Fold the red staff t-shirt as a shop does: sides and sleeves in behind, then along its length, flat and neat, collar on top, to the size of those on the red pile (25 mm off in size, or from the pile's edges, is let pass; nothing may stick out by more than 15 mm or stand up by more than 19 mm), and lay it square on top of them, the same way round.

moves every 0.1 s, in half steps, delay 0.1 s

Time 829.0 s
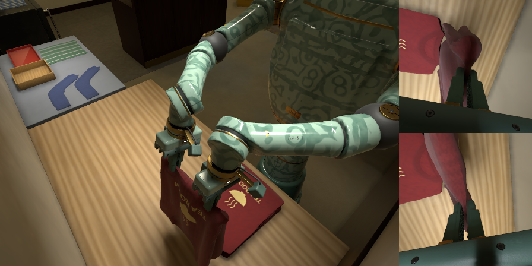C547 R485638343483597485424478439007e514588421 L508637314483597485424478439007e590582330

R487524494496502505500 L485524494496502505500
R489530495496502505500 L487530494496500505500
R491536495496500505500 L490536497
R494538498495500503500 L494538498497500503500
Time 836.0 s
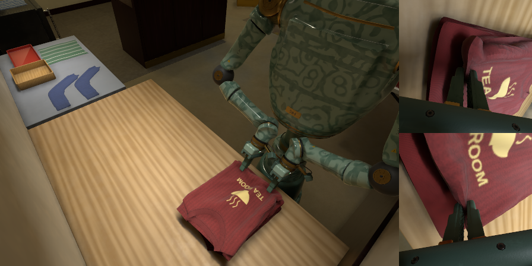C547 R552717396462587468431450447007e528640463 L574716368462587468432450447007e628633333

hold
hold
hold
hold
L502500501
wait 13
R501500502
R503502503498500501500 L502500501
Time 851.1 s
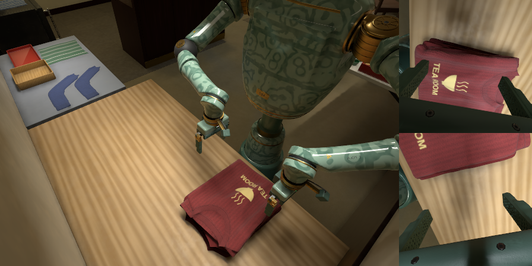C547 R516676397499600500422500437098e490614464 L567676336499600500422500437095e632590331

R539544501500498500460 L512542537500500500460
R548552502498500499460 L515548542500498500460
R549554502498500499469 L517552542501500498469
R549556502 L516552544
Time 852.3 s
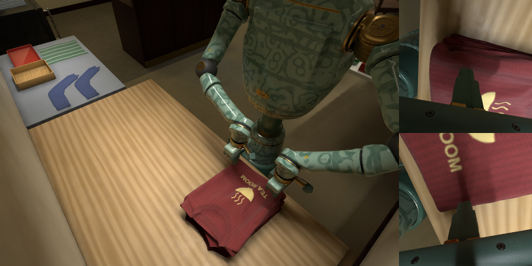C547 R543709399500600500423500437000e511632460 L575708359500600500422500437000e626608336

R518524503 L508524515
R508510500
R502502501
hold
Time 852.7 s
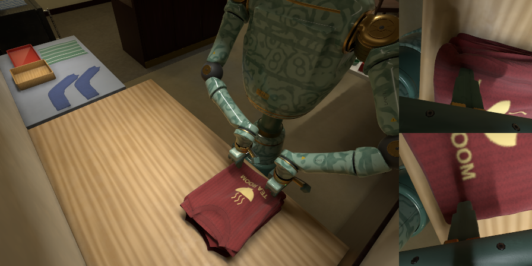C547 R547715400500600500423500437000e516635460 L577714363500600500422500437000e626612338

hold
L500500500
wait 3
R500500500
R500502500 L500500500
L500502500
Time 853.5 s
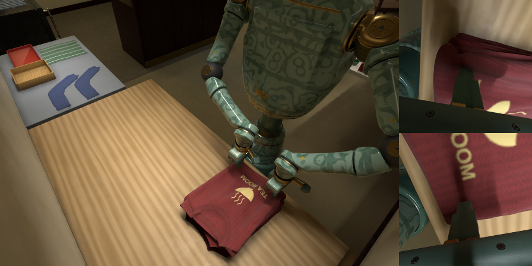C547 R547715399500600500423500437000e516635460 L577714363500600500422500437000e626612338

R501502502
L502502501
R500502500 L502502501
R500502500 L500502500
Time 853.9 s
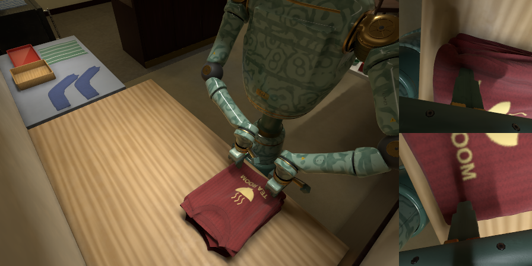C547 R547716400500600500423500437000e516635460 L577715363500600500422500437000e626612339

L499502502
L499502502
R500500500
L500502500
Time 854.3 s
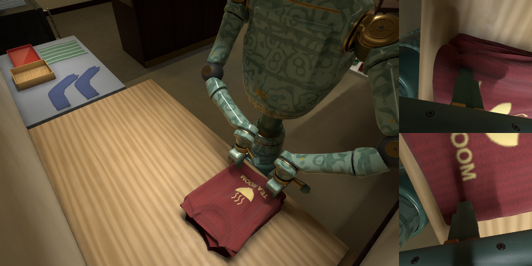C547 R547716400500600500423500437000e516635460 L577715363500600500422500437000e625613339

hold
R500502500 L500502500
hold
L500502500
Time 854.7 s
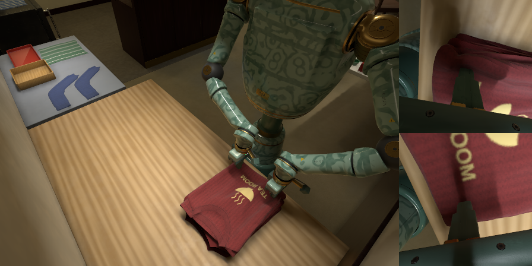C547 R547717399500600500423500437000e516635460 L577716363500600500422500437000e625613339

R502500501
hold
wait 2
R499502502 L501502502
R499506502 L501506502
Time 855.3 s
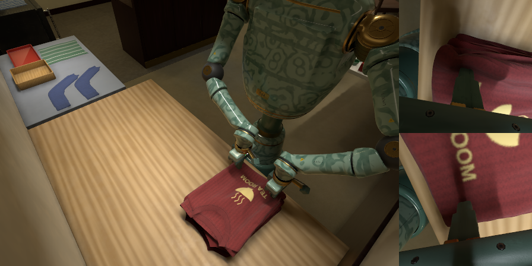C547 R547717399500600500423500437000e517635460 L576716363500600500422500437000e625613339

R500506500 L500510500
R502506501 L500512500
R500506500 L499512502
R499508502 L499510502
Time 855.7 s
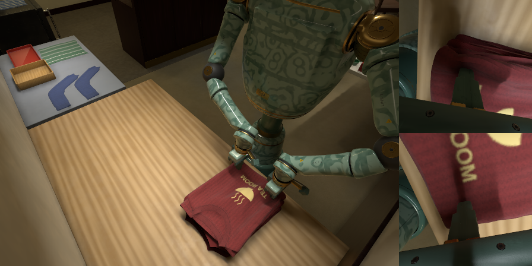C547 R547718400500600500423500437000e517635460 L577718363500600500422500437000e625614340

R500506500 L500508500
R500502500
R500498500
hold
R499502502
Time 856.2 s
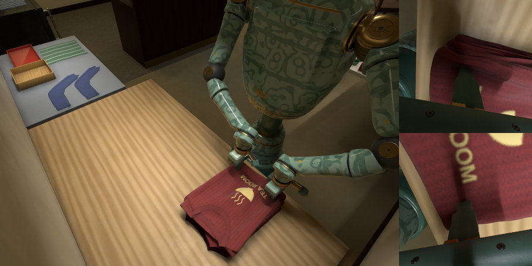C547 R547719399500600500423500437000e518635459 L576720363500600500422500437000e624615340

L502502501
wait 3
R500500500
hold
R502502501
L500502500
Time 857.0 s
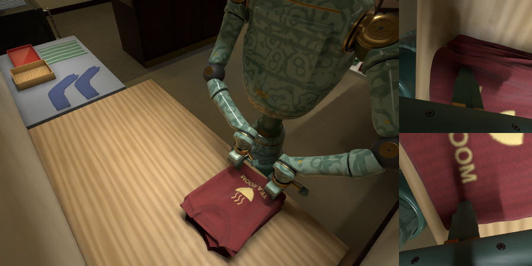C547 R547719400500600500423500437000e518636459 L577720363500600500422500437000e624615340

R500500500
hold
R500500500
hold
R500502500
hold
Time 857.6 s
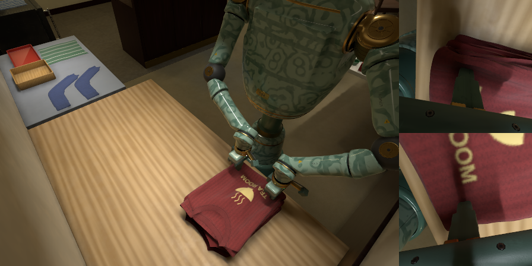C547 R547720400500600500423500437000e518636459 L577720363500600500422500437000e624615340

hold
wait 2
R500504500
R500506500
R502506501
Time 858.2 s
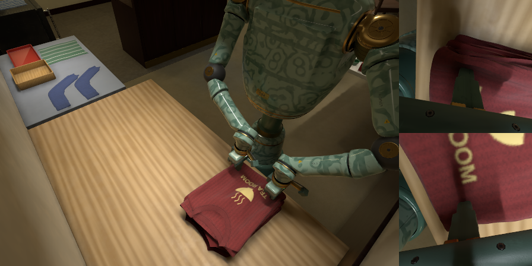C547 R547720399500600500423500437000e519636459 L577720363500600500422500437000e624615340

hold
L500504500
hold
L500500500
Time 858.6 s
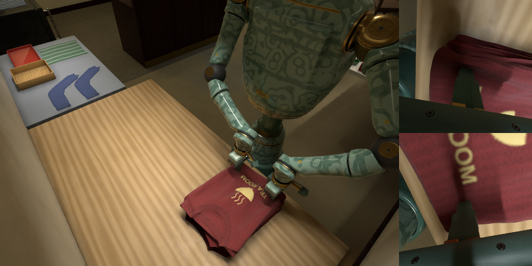C547 R547721400500600500423500437000e519636459 L577720363500600500422500437000e624615340

hold
L500502500
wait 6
R501500502 L502502501
hold
R503502505 L502502499
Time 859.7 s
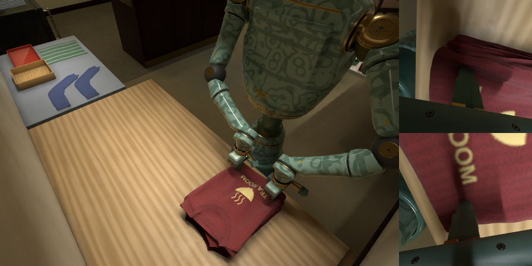C547 R547721400500600499423500437000e519636459 L577720363500600500422500437000e624615340

R502502507 L503502497
R504502507 L503502497
R504502507 L504502495
R504502507 L504502495
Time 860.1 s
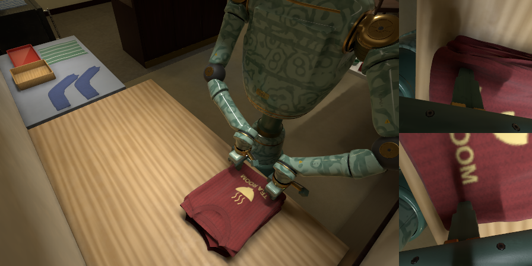C547 R548721400500600499423499437000e519636460 L577720362500600500422500437000e624615340

R502502509 L504502495
R502502509 L504502495
R504500507 L504502495
R504502507 L504502495
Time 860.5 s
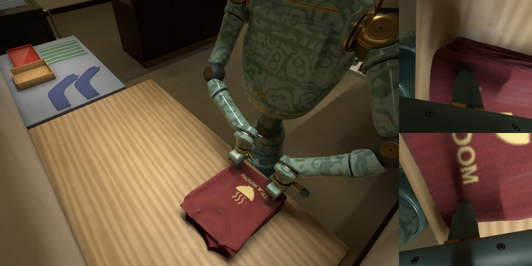C547 R548721402500600499423499437000e518637461 L577720362500600500422500437000e625615340

R502502507
R502502507 L503502497
hold
hold
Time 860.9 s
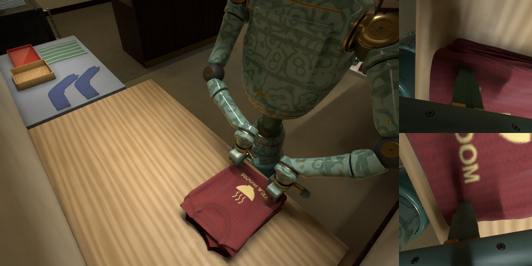C547 R549721403500600499423499437000e518637462 L577720361500600500422500437000e625615340

hold
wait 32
R500492500499500502500
R499484502499500504500
R501474502496502507500
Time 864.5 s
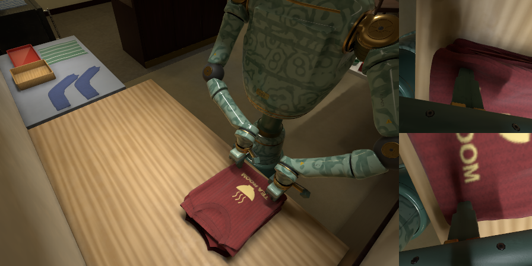C547 R549720403499600499423499437000e517637462 L578720361500600500422500437000e625615340

R504468501493502510500
R504476501493500508500
R500490500
hold
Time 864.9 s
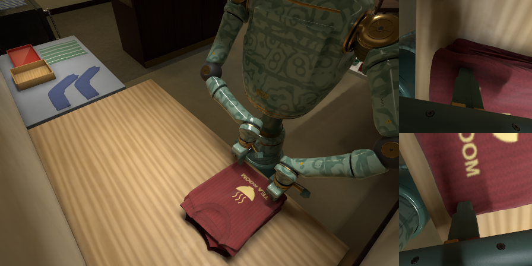C547 R549715404494600495423492437000e515637464 L578720361500600500422500437000e625615340

hold
hold
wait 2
R502500499
hold
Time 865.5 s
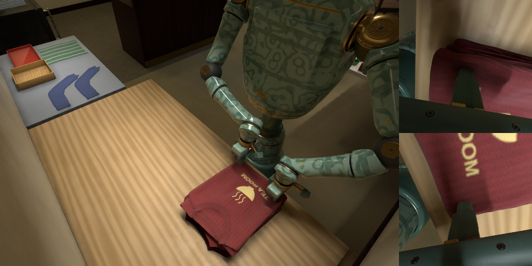C547 R549715403494600495423492437000e515637464 L578720361500600500422500437000e625615340

hold
hold
R505500504497500503533
R510500507493500508500
R516500509490500514500
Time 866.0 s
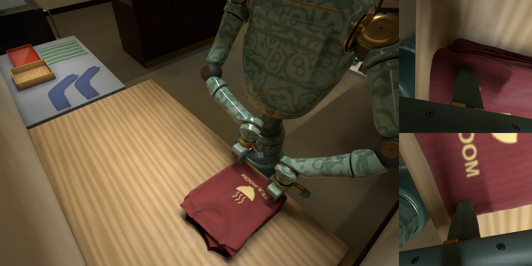C547 R550715403493600494423491437013e515637464 L578720361500600500422500437000e625615340

R520498510487500517500
R520498510486500519500
R515500506484500518500
R512504503484500518500
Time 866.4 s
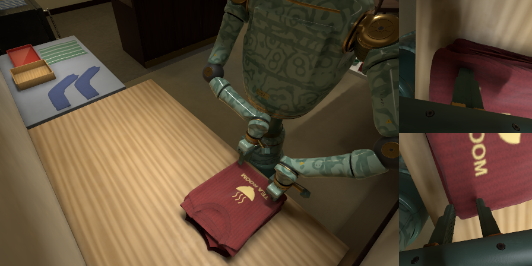C547 R553715405482597485425476439033e518639466 L578720361500600500422500437000e625615340

R510510501486500519500
R506518500489502516500
R502520499491500510500
R500514500494500505500
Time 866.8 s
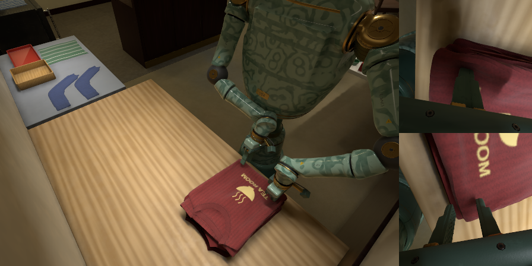C547 R555717406470592475428461442033e523642467 L578720361500600500422500437000e625615340

hold
hold
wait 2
R501500498
R501504498
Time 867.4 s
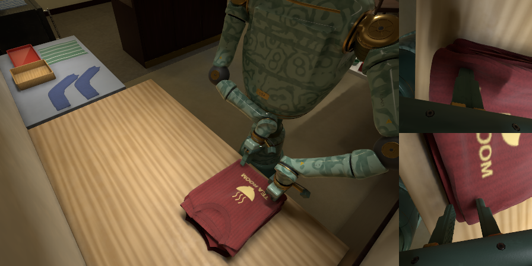C547 R555719406468591473429458443033e524642467 L578720361500600500422500437000e625615340

R499504498501498502500
R499504498
R497502495
R495502494
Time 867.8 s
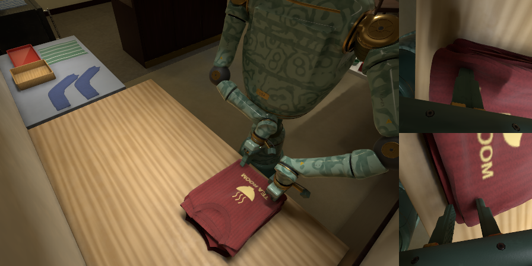C547 R555720405467591473430458442033e525642467 L578720361500600500422500437000e625615340

R493500496
R493500496
R495500496
hold
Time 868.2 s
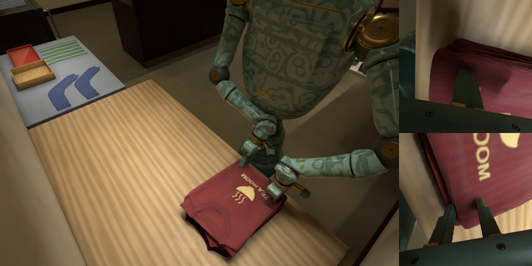C547 R554720404467591473430458443033e524642466 L578720361500600500422500437000e625615340

hold
hold
R500500500500500500497
R500500500498500499496
R500500500498500499497
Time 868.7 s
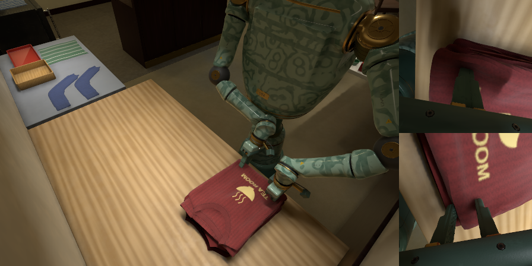C547 R554720404467591473430458443029e524642466 L578720361500600500422500437000e625615340

hold
R500502500500500500497
hold
R501500498500500500497
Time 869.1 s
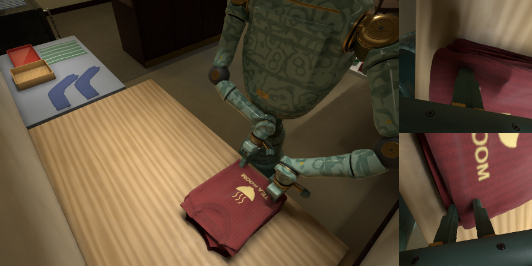C547 R553720404467590473430457443024e524642466 L578720361500600500422500437000e625615340

R501500498e498496493
R500500500500500500497
R500500500
R500502500500500500497
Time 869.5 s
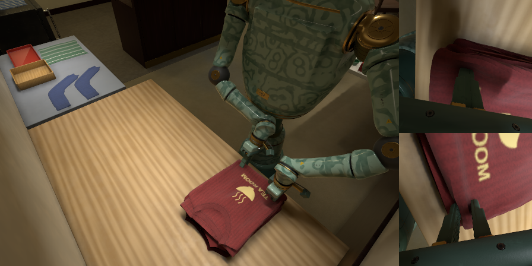C547 R554720404468591473430458443018e524641465 L578720361500600500422500437000e625615340

hold
R500500500500500500497
R498500499
R498502499500500500497
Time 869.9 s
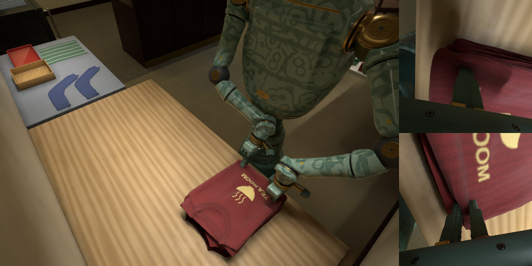C547 R554720404468591473430458443013e524641465 L578720361500600500422500437000e625615340

hold
hold
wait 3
R500502500501500498497
R500502500501500498507
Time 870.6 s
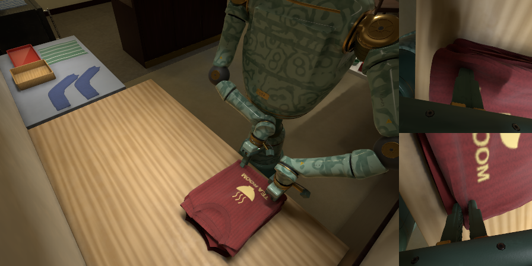C547 R554721404468591472430458443011e524641465 L578720361500600500422500437000e625615340

R498502499500500500507
hold
R500502500
hold
R500500500
hold
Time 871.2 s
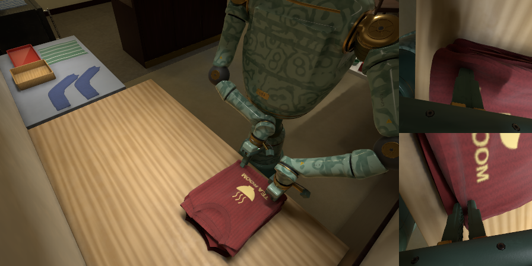C547 R553721404468591472430458443009e524641465 L578720361500600500422500437000e625615340

R499496502
R499494502500502500500
R501496502
R503498503500500500507
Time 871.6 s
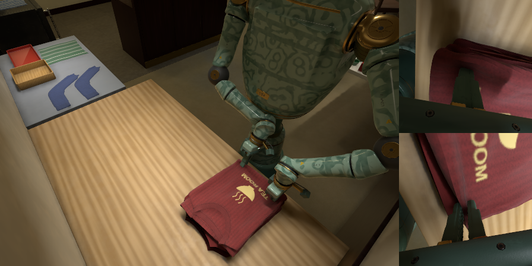C547 R553720404468591472429458443009e523641466 L578720361500600500422500437000e625615340

R503498505
R502500507
R504500507498500501500
R506500508
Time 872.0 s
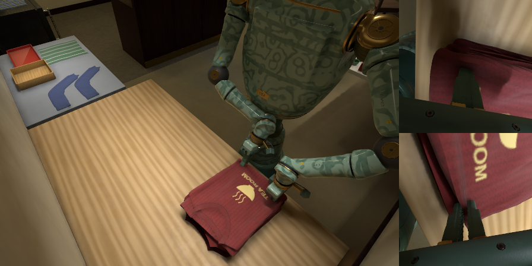C547 R554719405468590472430457443009e523642466 L578720361500600500422500437000e625615340

R505500510499500502500
R505500510
R507500511499502502500
R509500511
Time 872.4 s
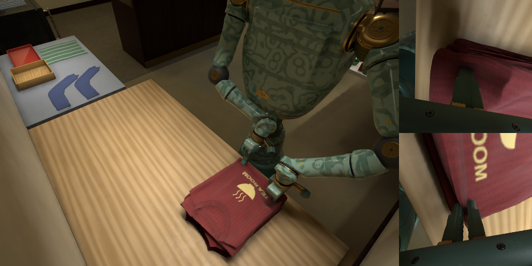C547 R555719406467590471430456444009e524642468 L578720361500600500422500437000e625615340

R508500509
R504500507500500500500
hold
hold
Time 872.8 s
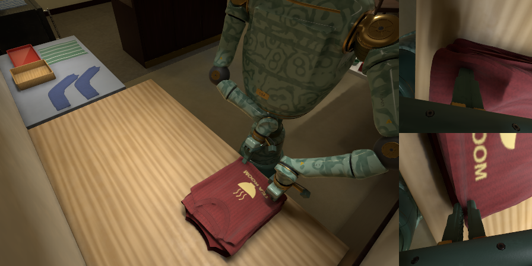C547 R556719408466589471430455444009e525643469 L578720361500600500422500437000e625615340

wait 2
R500500500
hold
L500500500
L500496500
L501490498
L501474498
